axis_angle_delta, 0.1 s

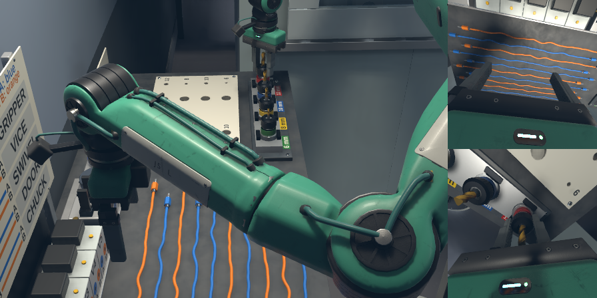R 379 -501 942, 1 0 -100, 76 -65 1, 36. L 619 296 1117, 0 0 -100, 0 -100 0, 110. Base. Camera 456 890 1676, 2 -81 -59, -100 -1 -2

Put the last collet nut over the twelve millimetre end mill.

right position: 0.0 -0.1 -0.2; rotation: 0.00 0.00 -1.00 27.5; gripper: 2.5
left position: 0.0 0.0 0.0
base: 0.0 0.0 0.0
